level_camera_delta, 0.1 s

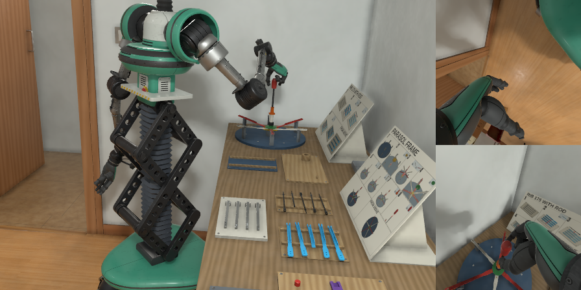R 281 395 2038, -10 90 41, 97 -1 26, 25, tips 15 19 124, 15 74 125, 6 44 73, -10 41 63, -22 40 58. L -556 938 1981, -60 51 -62, 1 -76 -65, 96, tips 15 12 123, 21 -106 124, 4 -106 125, -13 -107 122, -28 -104 102. Base. Camera 1426, 1 33 94, 100 -4 0

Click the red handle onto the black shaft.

R500482500t500500500i500500500m500500500r500500502l500500501 L500500500t500500500 B500500500
